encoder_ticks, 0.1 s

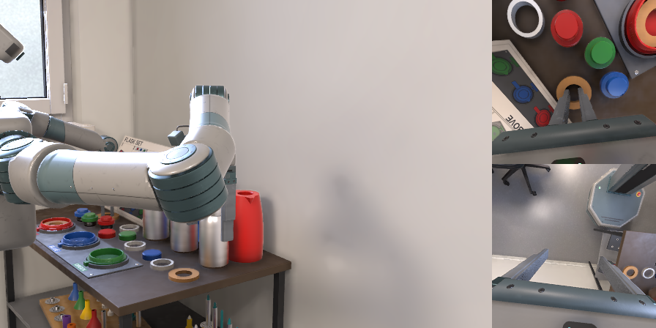R joints 106 76 -83 132 -72 104 -122, 397 -389 260, 0 0 -100, 0 100 0, 128. L joints 95 66 -118 73 99 -69 73, 589 631 14, 0 0 -100, -93 36 0, 21. Torso joints 630. Base. Camera -243 -1421 626, 57 80 -19, 82 -58 2
3259,2915,1102,3548,1234,3235,662,128,3135,2804,711,2875,3177,1260,2877,21,630,0,0,2048

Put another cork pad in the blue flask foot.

3259,2915,1103,3548,1234,3235,662,128,3151,2809,715,2885,3172,1241,2882,24,630,0,0,2048
